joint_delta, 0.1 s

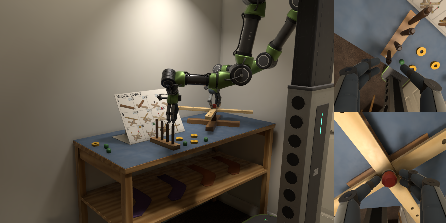R joints -8 23 59 35 -83 86, 588 -96 938, 1 -10 -100, 13 -99 10, 40, tips 0 -30 145, 12 27 146, -12 27 146. L joints 46 2 91 39 -102 80, 390 444 959, 0 0 -100, 51 -86 0, 43, tips 0 31 146, 12 -30 147, -12 -30 146. Torso joints 838. Base. Camera -816 1487 1351, 75 -62 -21, -64 -77 0

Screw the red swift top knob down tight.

R488578374423329148499t500501500i500500500m500500500 L500500500500500500501t500500500i500500500m500499500 B500500500
